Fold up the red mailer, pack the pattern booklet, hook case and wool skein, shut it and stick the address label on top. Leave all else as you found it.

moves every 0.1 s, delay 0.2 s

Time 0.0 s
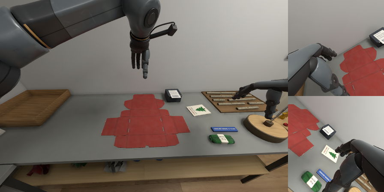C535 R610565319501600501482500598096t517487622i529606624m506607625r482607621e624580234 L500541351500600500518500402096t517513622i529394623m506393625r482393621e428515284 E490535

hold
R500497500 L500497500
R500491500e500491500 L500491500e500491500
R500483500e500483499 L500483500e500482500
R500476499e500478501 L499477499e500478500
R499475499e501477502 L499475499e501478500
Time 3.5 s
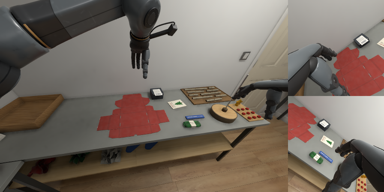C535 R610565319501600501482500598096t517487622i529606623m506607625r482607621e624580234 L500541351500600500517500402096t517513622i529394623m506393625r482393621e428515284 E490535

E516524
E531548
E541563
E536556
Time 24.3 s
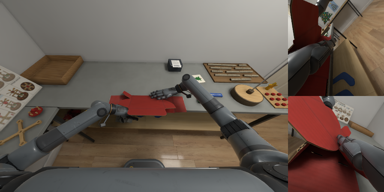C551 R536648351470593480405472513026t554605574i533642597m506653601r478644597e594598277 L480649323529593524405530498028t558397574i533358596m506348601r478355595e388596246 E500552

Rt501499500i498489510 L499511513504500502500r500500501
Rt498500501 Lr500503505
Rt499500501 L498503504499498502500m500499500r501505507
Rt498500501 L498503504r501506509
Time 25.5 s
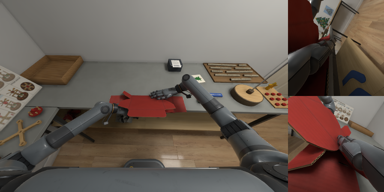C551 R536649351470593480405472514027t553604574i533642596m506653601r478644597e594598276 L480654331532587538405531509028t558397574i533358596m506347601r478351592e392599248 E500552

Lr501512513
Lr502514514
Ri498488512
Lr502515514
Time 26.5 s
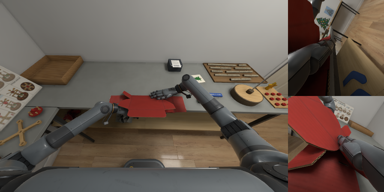C551 R536649351471593480405473514027t552605574i533643596m506653601r478644597e594598276 L481653331533587538406532510028t558397574i533358596m506347601r478355596e392600248 E500552

hold
Lr502515514
Rt501499500
hold
Lr502515514
hold
Rt502499500
Rt502500501 Lr502516514
Rt503499501
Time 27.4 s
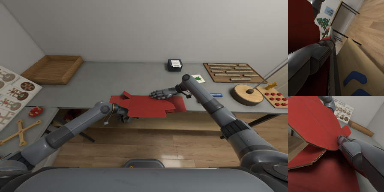C551 R536649351470593480405473514027t552604574i533643596m506653601r478644597e594598276 L481653331533586538406532510028t558397574i533358596m506347601r478355597e392599248 E500552

Rt501500500
R500512497i498487512 L495507503497498504500
R498509499500498495500t501500500 L496504501495498504500
R496504501498499495500 L497501498493498504500r502516514
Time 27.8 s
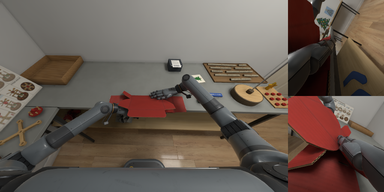C551 R536649351470593480405473514027t552605574i533643596m506653601r478644597e594598276 L481653331533586538406532510028t558397574i533358596m506347601r478356597e392599248 E500552

R493496505497500495500i498486512 L500495495490497504500r502515514
R491490512497502496500i498488511 L501489490486497504500r502515513
R490488521502501498500t503499500 L500488484482495503500
R491489528508500501500t504499500i499495505 L499488479481494502500r501510508
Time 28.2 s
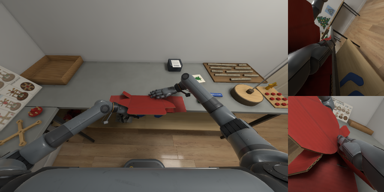C551 R534646352471593477405475517024t553605574i533636602m506653601r478644597e593597277 L482650328531590530405531505028t558397574i533358596m506347601r479362604e391598248 E500552

R494489532512500502500t504499500i499496504 L498490477483494501500r501505504
R496490531513500501500i501510491 L497493478486494500500r500501501
R499492529513500500500i501512488e493492511 L497496479491494500500r500498499
R501493527512502499500t501500500i501511489e496492509 L497499480497494501500r500495497
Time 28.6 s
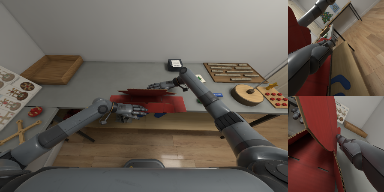C551 R531641364469594488405471514021t558603574i532629609m506653601r478644597e589595283 L482645318529595509405530491028t558397574i533358596m506347601r480371611e388595248 E500552

R507496525508504497500e496492509 L497501480499495501500r500495496
R511500523505504496500t501500500e494491510 L497503479500496500500r499492492
R512502520502504495500 L493503478500496500500r499492492
R510502515500504496500 L487498478r499492492
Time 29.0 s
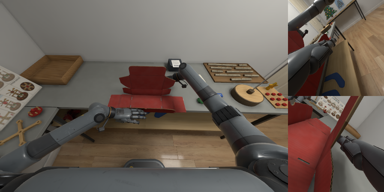C551 R532639376471596502405471514028t560603574i533642597m506653601r478644597e586591288 L481645309528596506406529481028t558397574i533358596m506347601r479366607e385592240 E500552

R506501508500503497500 L480486487r499495494
R502501503t499500500 L476474502500503500500
L479470520500505500500
L485471536499507499500
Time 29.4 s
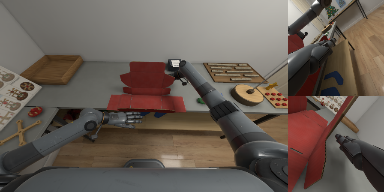C551 R536640381476597504405476518028t559603574i533642597m506653601r478644597e583588292 L474641302528596507407529479028t558397574i533358596m506347601r478357598e380585232 E500552

L492482552499508498500
L498494562500508497500
L501504561500508497500
L502512556500507498500
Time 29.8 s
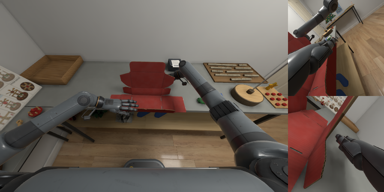C551 R536640381477597504405476518028t558603574i533642597m506653601r478644597e583588292 L468631320531595504405531489028t558397574i533358596m506347601r478356597e380582243 E500552

L502528540500504498500
L502543523
L501549509501499499500
R502499498499501500500 L501548502
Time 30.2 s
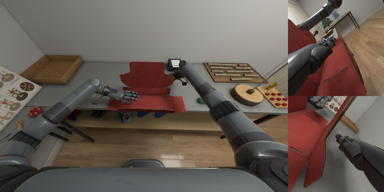C552 R536640381477597504405476518028t558603574i533642597m506653601r478644597e583588291 L469640341535594500406535498028t558397574i533358596m506347601r478356597e392592263 E500552

R513498491494503499500 L502541499
R527498484489505498500 L502532500
R538496478485508497500 L502520499
R544495475481509497500 L501514498i500501502r500500501
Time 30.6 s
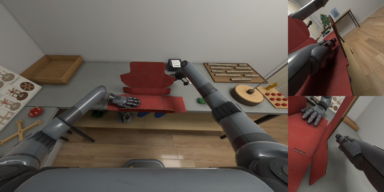C552 R540640379478598499405479522028t558603574i533642597m506653601r478644597e585588291 L471658343536593501407536498029t558397574i533357596m506346600r478355596e400600265 E500552

R546495475479510497500 L500512498499500503500i500501502m500504505r500504505
R543496476477511498500 L500511499i500502503
R528497480477511502500 Li499504505m500505506
R512499484478511507500 Li499505506m500506507r500504505
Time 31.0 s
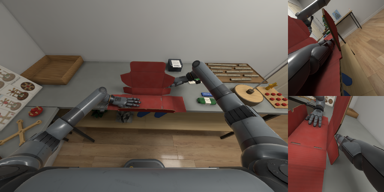C551 R559637367481595474409492540028t558603574i533642597m506653601r478644597e595587286 L471661343540592501408540497031t558396574i534354592m506343597r478353593e402602266 E500552

R501500487478511510500 Li499505506m500507508
R496501489478512512500 Li499506507
R495500490479512512500 Li499506508m500507508r501505506
R495500490479512512500e500504497 Li499507508m500507509r501505507
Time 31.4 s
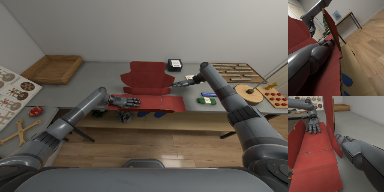C551 R564636359464578449418499557028t558603574i533642597m506653601r478644597e597586285 L471660343540592502408540498030t558397574i534355593m506344598r478353594e403602266 E500552

R495499492480512512500 Lt500500501i499506507m500508509r501506507
R495498493481512512500 Lm500509510
R494498493480512512500 Li499507507r501506507
R494497493480511512500 Lt501501500i499507508m500509509
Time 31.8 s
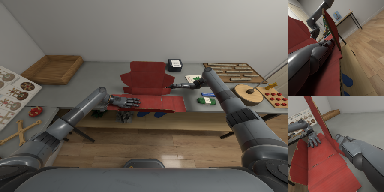C551 R560634354441551437429504570028t558603574i533642597m506653601r478644597e596588284 L472660344541591502409541498030t558397574i534355594m506345599r478354595e403602266 E500552

R496497495484509510500 Li499508508m500509510r501506507
R498498497488507507500 Lt501500500m500509510
R499500499493504504500 Lt499500500i499508508m500510510
Lt499499500i499508509m500510510r501506506
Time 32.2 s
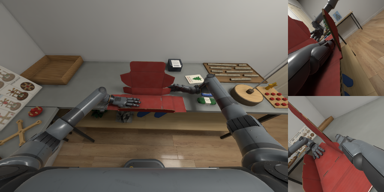C551 R558631350425523438439513578028t558603574i533642597m506653601r478644597e597592279 L472660344541591502409541498030t558397574i533356595m506346600r478355596e403602265 E500552

hold
Lm500510510r501505505
Lr501506506
R500501502 Lt501500500
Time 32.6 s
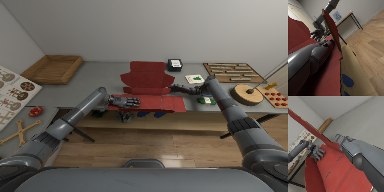C551 R558631350424519438440515579028t558603574i533642597m506653601r478644597e598593277 L472660344541591503409541498029t558397574i533356596m506346600r478355596e403602265 E500552

R499499502497501501500 Li499509509m500510511
R497497502492503503500 Lt501500500
R496494501487504505500 Lt501500500r501506507
R496491499484505508500
R500493493486502507500 Li499509509m500510510
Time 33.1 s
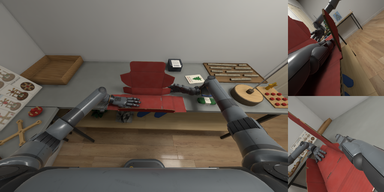C551 R557630350422514439441518579028t558603574i533642597m506653601r478644597e598594277 L472660344541591502409541498029t559397574i533357596m506346601r478356597e403602265 E500552

R508497481493496503500 Lt499500500r501506506
R508500473501490499500e512498488 Lt498499500
R502504469508486497500r500499501e510498490 Lm500511510
R490506472512484496500e505501491
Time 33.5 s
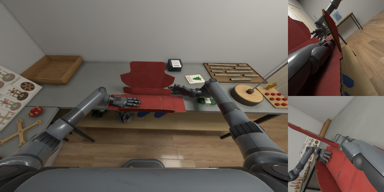C551 R557626346421497439440527576028t558603574i533642597m506653601r478645596e600596273 L472660344542591503409542498029t559397574i533357596m506347601r478356597e403602265 E500552

R478506480514486496500m500499501e502504493 Lt500501500
R470505490513491497500e498505496 Lt501500500m500511511
R467504500510496498500m500497503e495506498 Lt499500500r501505506
R470502507506500499500m500497503e494505501 Lt500499500
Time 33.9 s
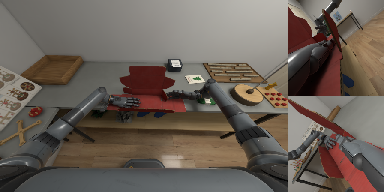C551 R554628333435513425427519566030t558603574i533642597m506655598r478644597e603596268 L472660344542591503409542498028t558397574i533357596m506347601r478356597e402602265 E500552

R476501511503503499500m500498502
R484501511501504500500m500499502 Li499509509
R491501507m500500501 Lt501500500r501505505
R497501504500501500500m500501500 Lt500500501
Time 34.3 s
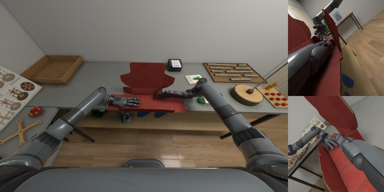C551 R542629335436523426427514567028t558603574i533642597m506651603r478644597e601598268 L472660344542591503409542498028t559397574i533357596m506347601r478356597e403602265 E500552

R499501503 Lt500501500
Lt501500500m500511512
Rm500501499 Lt499500500
Rm500501498
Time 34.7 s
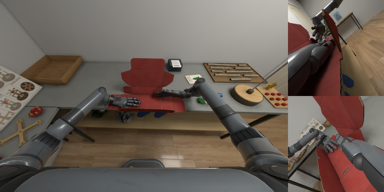C551 R539629336435523428429514569028t558603574i533642597m506652604r478644597e600599269 L472660344542591503409542498028t559397574i533357596m506347601r478356597e403602265 E500552

Lm500510510
Rm500502497
R500502503m500503496
R500502504m500503495
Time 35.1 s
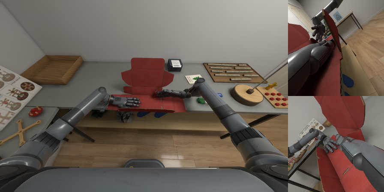C551 R539629336435523428429514569027t558603574i533642597m506650605r478644597e600599269 L472660344542591503409542498028t558397574i533357596m506347601r478356597e403602265 E500552

Rm500504494 Lm500511511r501504505
Rm500504493 Li499509510
Rm500504493
Rm500504492 Lr501504504
